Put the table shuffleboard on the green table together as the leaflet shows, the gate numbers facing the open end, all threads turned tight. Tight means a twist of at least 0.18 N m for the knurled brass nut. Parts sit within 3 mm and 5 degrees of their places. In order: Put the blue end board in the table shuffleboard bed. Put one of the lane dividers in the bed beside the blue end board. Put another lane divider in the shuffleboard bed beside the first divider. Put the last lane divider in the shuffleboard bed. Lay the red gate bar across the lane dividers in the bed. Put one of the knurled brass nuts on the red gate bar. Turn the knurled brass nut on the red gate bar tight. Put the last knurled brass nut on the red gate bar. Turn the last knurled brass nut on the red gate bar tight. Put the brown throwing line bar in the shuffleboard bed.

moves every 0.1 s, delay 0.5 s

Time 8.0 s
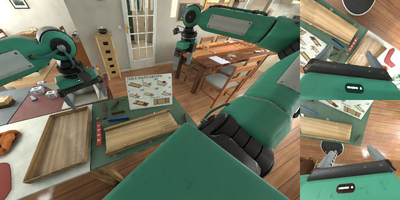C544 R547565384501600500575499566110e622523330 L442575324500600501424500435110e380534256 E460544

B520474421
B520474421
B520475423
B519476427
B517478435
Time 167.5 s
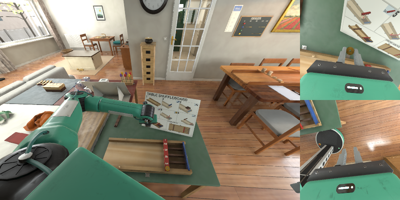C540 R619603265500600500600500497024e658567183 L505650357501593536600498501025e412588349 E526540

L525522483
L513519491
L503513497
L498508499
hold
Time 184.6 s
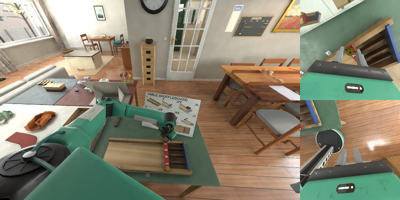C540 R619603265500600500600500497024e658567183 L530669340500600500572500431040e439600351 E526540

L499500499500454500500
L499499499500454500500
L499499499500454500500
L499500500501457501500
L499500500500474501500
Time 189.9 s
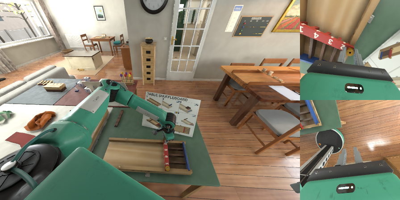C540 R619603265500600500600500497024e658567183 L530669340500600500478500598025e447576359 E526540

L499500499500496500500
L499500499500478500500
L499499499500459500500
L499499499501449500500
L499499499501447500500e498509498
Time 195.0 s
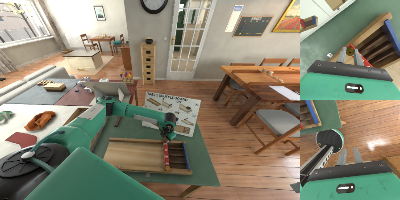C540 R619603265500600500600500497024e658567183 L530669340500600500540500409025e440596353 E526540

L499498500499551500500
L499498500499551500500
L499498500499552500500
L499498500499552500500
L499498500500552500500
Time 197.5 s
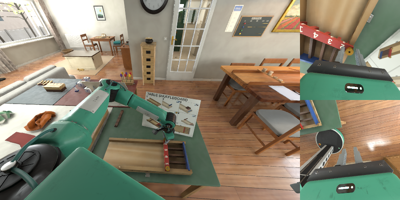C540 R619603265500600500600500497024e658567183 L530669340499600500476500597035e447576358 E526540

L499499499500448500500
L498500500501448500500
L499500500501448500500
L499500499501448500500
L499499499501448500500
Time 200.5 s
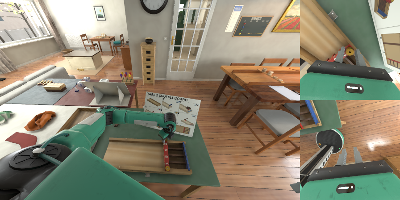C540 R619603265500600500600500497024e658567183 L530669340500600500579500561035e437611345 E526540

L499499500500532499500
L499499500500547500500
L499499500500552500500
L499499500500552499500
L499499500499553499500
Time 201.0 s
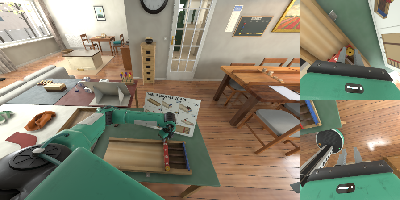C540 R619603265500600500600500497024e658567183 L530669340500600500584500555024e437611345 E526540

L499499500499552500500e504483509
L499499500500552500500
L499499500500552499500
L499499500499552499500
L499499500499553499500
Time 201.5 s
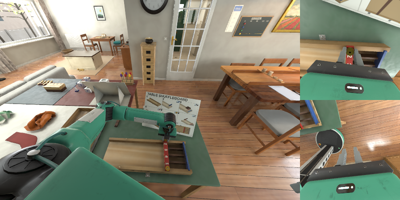C540 R619603265500600500600500497024e658567183 L530669340500600500593500464024e438603349 E526540

L499499500499553499500
L499499500499552499500e505486505
L499499500499552500500
L499499500499553500500
L499499500499553499500
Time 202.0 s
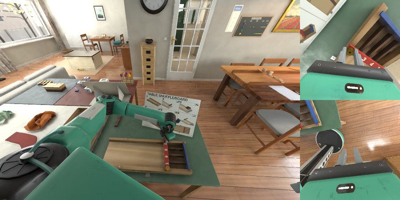C540 R619603265500600500600500497024e658567183 L530669340500600500532500405024e439597352 E526540

L499499500499552499500
L499499500499551500500e507487504
L499498500500551500500
L499498500500552500500
L499498500500552500500
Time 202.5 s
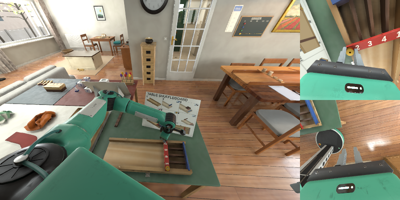C540 R619603265500600500600500497024e658567183 L530669340500600500437500422024e442590355 E526540

L499498501499552500500
L499498501499552500500e507487503
L499498501500552500500
L499498501500553500500
L499498501500552499500
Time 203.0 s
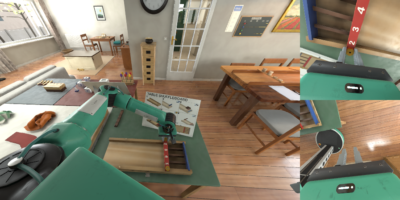C540 R619603265500600500600500497024e658567183 L530669340500600500402500518024e444582357 E526540

L499498501500540499500
L499498501500520500500
hold
hold
L499498501500500499511
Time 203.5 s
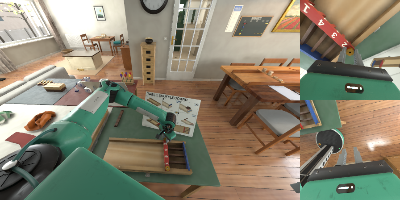C540 R619603265500600500600500497024e658567183 L530669340500600500461500592024e447576358 E526540

hold
L499499500500499500500
hold
L499499498500496500500
L499499499500477500500
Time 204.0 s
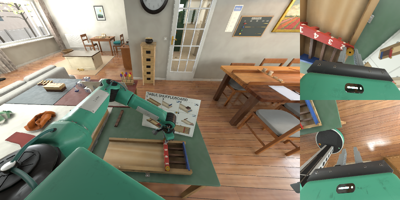C540 R619603265500600500600500497024e658567183 L530669340500600500478500598025e448575359 E526540

L498499499501457500500
L498500500501448500500e498509498
L499500500500445500500
L499499499500446500500
L499499499501446500500
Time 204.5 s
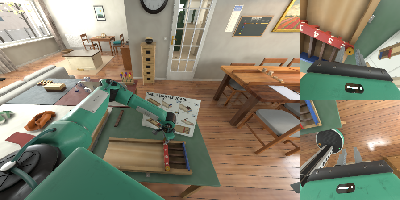C540 R619603265500600500600500497024e658567183 L530669340500600500464500593035e447576358 E526540

L499499499501446500500
L499500499500445500500
L498500499500446500500
L499499500501446500500e497508498
L499499500501445500500
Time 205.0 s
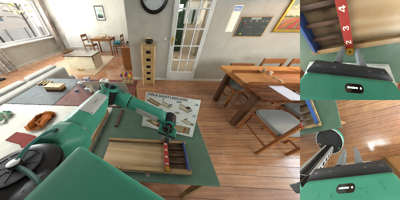C540 R619603265500600500600500497024e658567183 L530669340500600500402500519035e444582357 E526540

L499499499501446500500
L499500499501446500500
L499500500501446500500
L499500499500446500500
L499499499501446500500
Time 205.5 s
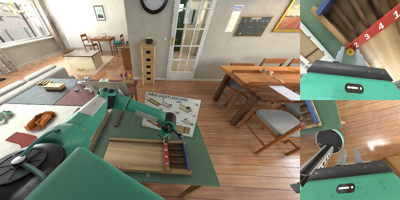C540 R619603265500600500600500497024e658567183 L530669340500600500434500425035e442588356 E526540

L499499500501446500500
L499499499501446500500
L498500499501446500500
L499500499500445500500e498513494
L499499500500446500500
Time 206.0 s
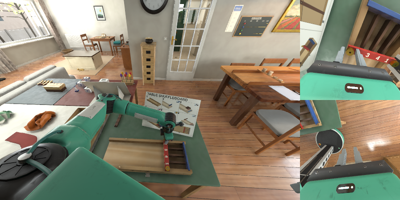C540 R619603265500600500600500497024e658567183 L530669340500600500529500404035e440596353 E526540

L499499500501446500500
L499500499501447501500
L499500499500446501500
L499499499501445500500
L499499500501449500500
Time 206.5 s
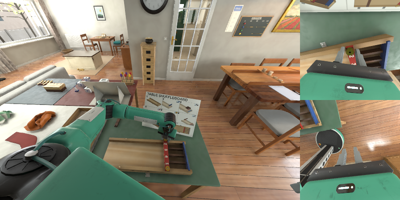C540 R619603265500600500600500497024e658567183 L530669340500600500597500476035e438603349 E526540

L499500499500468500500
hold
hold
hold
L498499500500500500465
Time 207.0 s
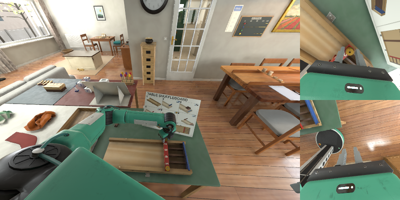C540 R619603265500600500600500497024e658567183 L530669340500600500572500569035e437613344 E526540

hold
hold
hold
L499499500500512500500e502493505
L499499500500533500500
L499499500500547499500
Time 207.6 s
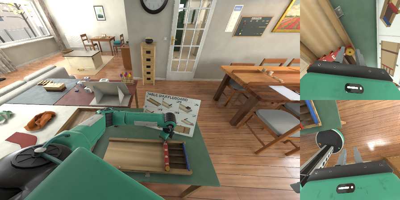C540 R619603265500600500600500497024e658567183 L530669340500600500565500576025e437613344 E526540

L499499500500551499500
L499499500500553499500
L499499500500553500500
L499499500499552500500
L499499500499552499500e504483508
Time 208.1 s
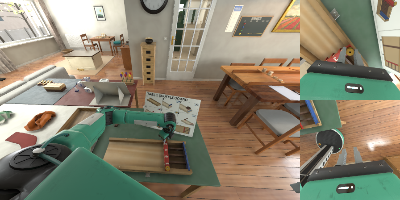C540 R619603265500600500600500497024e658567183 L530669340500600500586500551025e437609346 E526540

L499499500500552499500
L499498500500552499500
L499498500499552499500
L499498500499552499500
L499498500500552499500
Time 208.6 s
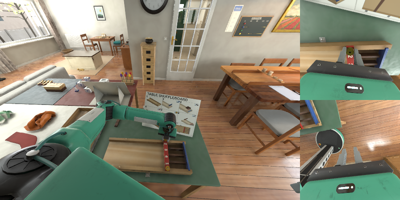C540 R619603265500600500600500497024e658567183 L530669340500600500590500456025e439601351 E526540

L499498500500553499500
L499498500499552500500e506484506
L499498500499551500500
L499498500499552500500
L499498500499552500500
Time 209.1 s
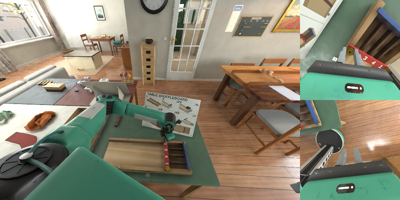C540 R619603265500600500600500497024e658567183 L530669340500600500513500401025e440594353 E526540

L499498500499552500500
L499498500499552500500
L499498500499552500500e506485504
L499498500500552500500
L499498500500552500500
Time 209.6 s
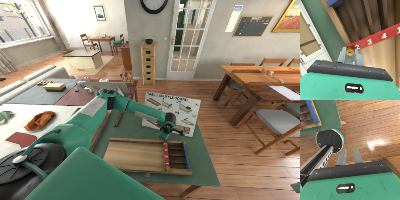C540 R619603265500600500600500497024e658567183 L530669340500600500424500435025e442587356 E526540

L499498500500553500500
L499498500500552500500
L499498500499552500500
L499498500499540500500
L499498500500519499500
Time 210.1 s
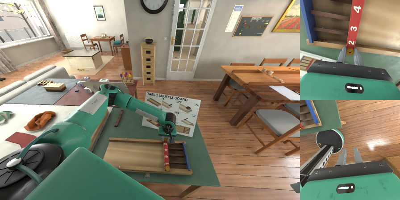C540 R619603265500600500600500497024e658567183 L530669340500600500401500517025e445581357 E526540

hold
hold
L499498501500509500500
L499498501500518500500
L499498501500513500500
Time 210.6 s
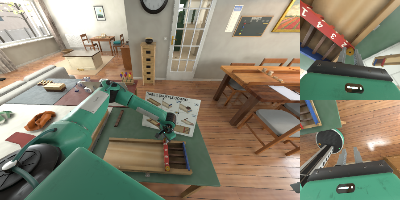C540 R619603265500600500600500497024e658567183 L530670340499600500457500590025e447577358 E526540

hold
hold
L499498501500510499500
L499498501500518499500
L499498501500513500500
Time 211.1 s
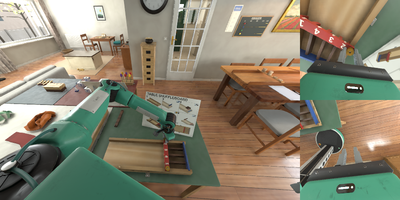C540 R619603265500600500600500497024e658567183 L530670340499600500473500596025e448576359 E526540

hold
hold
L499497501500510500500e502494501
L499497501500518499500
L499497501500513499500
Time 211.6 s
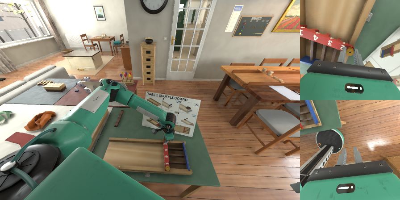C540 R619603265500600500600500497024e658567183 L530670340500600500490500599025e448575359 E526540

hold
hold
L499497501500503500500
L501498498500507500500e510489501
Re500501503 L504499494499510499500e536452501
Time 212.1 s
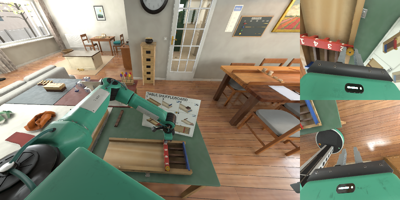C540 R619603265500600500600500497024e658567183 L530669340500600500508500600025e448573359 E526540

L501498499500508500500e556424496
Re500501502 L499497501e551435490
L498496502e533461490
L498496502501500500500
hold
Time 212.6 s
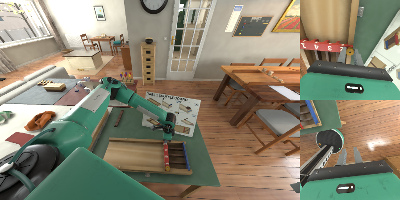C540 R619603265500600500600500497024e658568183 L531670340500600500516500599025e455564359 E526540

hold
hold
L499496501501495500511e494504502
L499495501501487500500e485513505
L498496500501470500500e472530508
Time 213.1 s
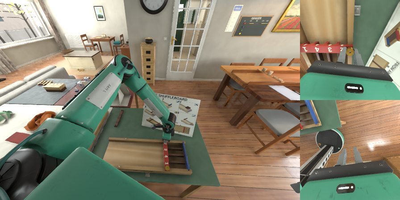C540 R619603265500600500600500497024e658567183 L530670340500600499521501598024e469546356 E526540

L497501499500454500500e464546509
L498501500500447500500
L499500500501446500500
L500500498501445500500
L499499499501445500500
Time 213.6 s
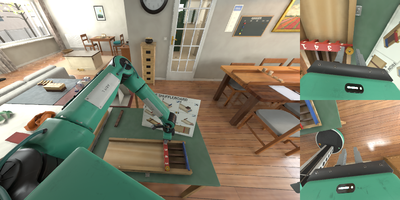C540 R619603265500600500600500497024e658568183 L530669340500600500507500600035e462552358 E526540

L499499499500444500500
L498500499500445500500
L498499500501445500500
L498499499501446500500
L500499499501445499500
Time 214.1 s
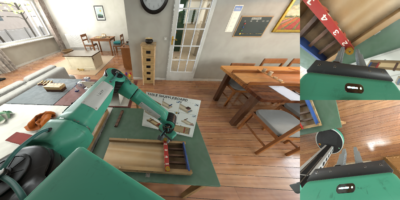C540 R619603265500600500600500497024e658567183 L530669340500600500426499568035e456562359 E526540

L499500499500446500500e495507500
L499500500500446500500
L499499500501445500500
L499499499501445500500
L498500499501449500500e496509499
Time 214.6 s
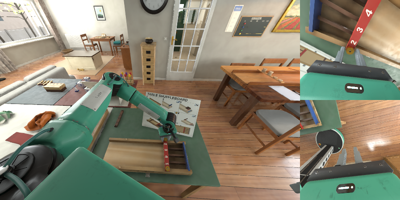C540 R619603265500600500600500497024e658567183 L530669340499600500408499461035e451569359 E526540

L499499500500468500500
L499499499500489500500
hold
L499500499500500500465
hold
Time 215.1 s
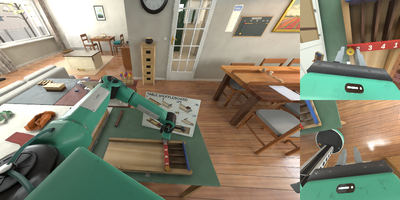C540 R619603265500600500600500497024e658567183 L530669340500600500477500403035e449572359 E526540

hold
hold
L499499500501504499500
L499499500500523499500
L499499501500544500500
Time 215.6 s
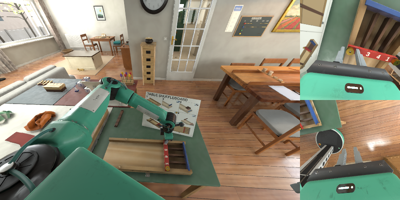C540 R619603265500600500600500497024e658567183 L530669340500600499505500400029e448573359 E526540

L499499501500553500500e508489501
L499499501500555500500
L499499501499554500500
L499499501499555500500
L499499501499555500500e508491500
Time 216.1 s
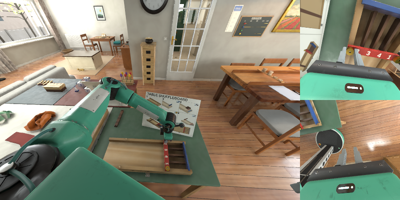C540 R619603265500600500600500497024e658567183 L530669340500600500482500402025e449572359 E526540

L499499501500556500500
L499499501500555500500
L499499501500551500500
L499499501500532500500
hold
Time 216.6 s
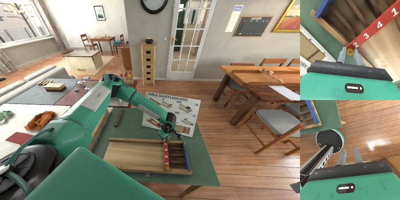C540 R619603265500600500600500497024e658567183 L530669340500600500407500464025e452567359 E526540

hold
hold
L499498501500516500500e504496500
L499498501500528500500
L499498500500520500500
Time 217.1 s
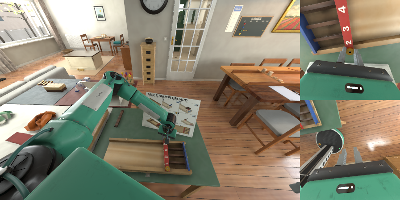C540 R619604265500600500600500497024e658567183 L530670340499600500409500541025e454565359 E526540

hold
hold
L498499499500501500510
L498499499500501500509
hold
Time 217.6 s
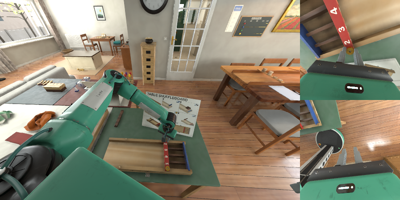C540 R619603265500600500600500497024e658567183 L530669340500600500422500562025e454563359 E526540

hold
L499499499500499500500
L499500499500492500500
L498501498500487500500
L498500499500490500500
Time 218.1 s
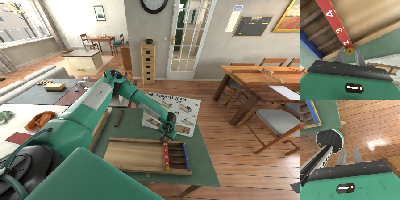C540 R619603265500600500600500497024e658567183 L530669340500600500423500564033e455563359 E526540

L499499499
hold
L499500499501500499467
hold
L499499500500500500500
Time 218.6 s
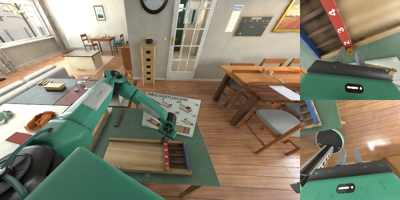C540 R619603265500600500600500497024e658567183 L530669340499600500416500555033e454564359 E526540

L499499500
L499499500500502500500
L499499500500512500500
L499499500500522500500e504495500
L499499499500527500500
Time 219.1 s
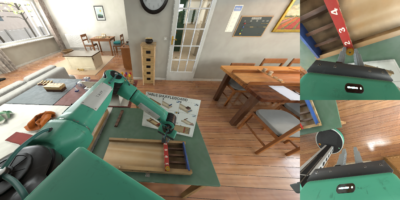C540 R619603265500600500600500497024e658567183 L530670340500600500415500553025e454564359 E526540

L499499499500528500500
L498499499500526500500
L499499499500524500500
L499499500500515500500
hold
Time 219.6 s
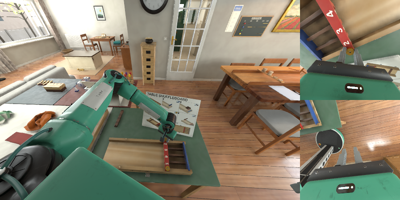C540 R619603265500600500600500497024e658567183 L530669340500600500429500570025e455562359 E526540

hold
L499499499500507500500
L499499499500514500500
L499499499500516500500e503496500
L499499499500514500500
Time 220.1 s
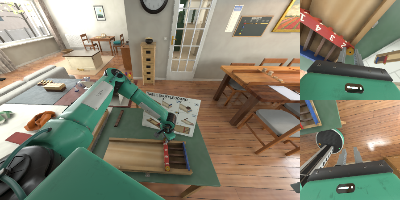C540 R619603265500600500600500497024e658567183 L530669340500600500459500591025e456561359 E526540

L499499499500512500500
L499499500500511500500
L499499500500510499500
L498499499500508499500
L498499499500505500500
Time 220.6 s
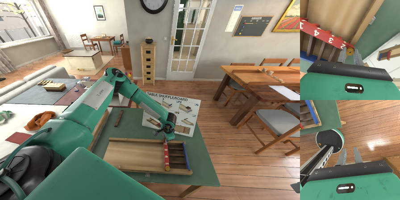C540 R619603265500600500600500497024e658567183 L530669340500600500474500597025e457561359 E526540

hold
hold
L498499500500501500515
hold
hold
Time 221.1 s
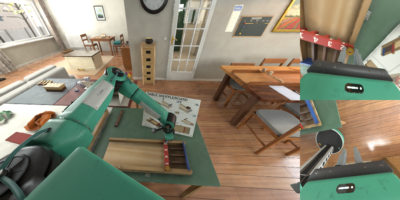C540 R619603265500600500600500497024e658567183 L530669340500600500491500600025e456560359 E526540

L499499499
hold
hold
hold
L499493500
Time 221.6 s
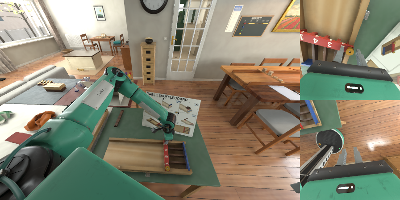C540 R619603265500600500600500497024e658567183 L530669340500600500493500600040e457560359 E526540

L498486500500500500506
L495480502500498500500
L489477505500494500500
L476478514500487500500e473483500
L463482523500481500500
L456487527500476500500
L453491529500473500500e443507495
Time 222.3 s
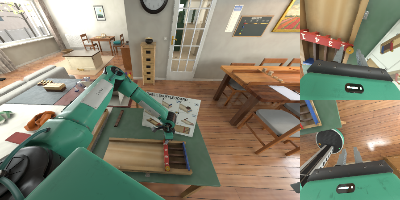C540 R619603265500600500600500497024e658567183 L530665340500600500493500600046e454557359 E526540

Re500500503 L454494529500473500500e445510492
L453496528500472500500
L454497528500470500500
L454496528500470500500e456505485
L453499528500471500500e457512483
